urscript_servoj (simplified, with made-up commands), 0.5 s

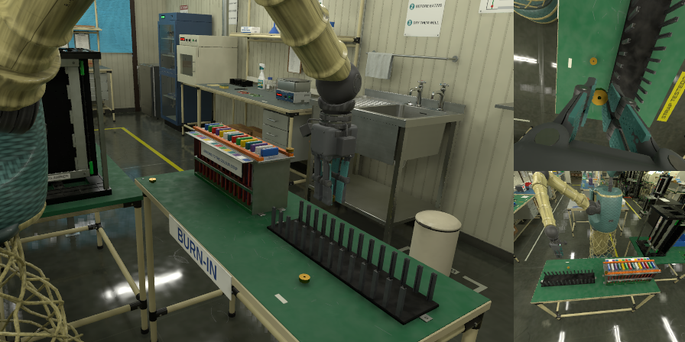R joints 167 50 -15 110 -57 -53 -66, 581 -609 230, 1 -2 -100, 96 -27 2, 21. Torso joints 671. Base. Camera -85 -1080 538, 65 69 -32, 73 -68 4
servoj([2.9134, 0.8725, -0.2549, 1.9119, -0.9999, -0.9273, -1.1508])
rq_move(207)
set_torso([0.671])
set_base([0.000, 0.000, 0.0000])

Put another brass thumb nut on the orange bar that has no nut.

servoj([2.8486, 0.9064, 0.0606, 1.9509, -1.0568, -1.1032, -1.7251])
rq_move(255)
